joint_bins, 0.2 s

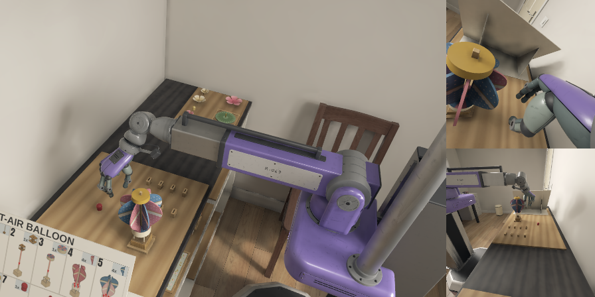R joints -3 89 127 32 -72 -64, 695 133 190, -1 -2 -100, 47 88 -2, 39, tips 15 20 122, 23 74 123, 6 74 123, -9 31 78, -18 32 70. Torso joints 700. Base. Camera 228 800 1026, 17 -76 -63, -94 -32 13

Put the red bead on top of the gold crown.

131 117 153 133 137 119 114 128 130 128 128 128 128 128 128 128 128 128 128 128 128 128 128 128 128 128
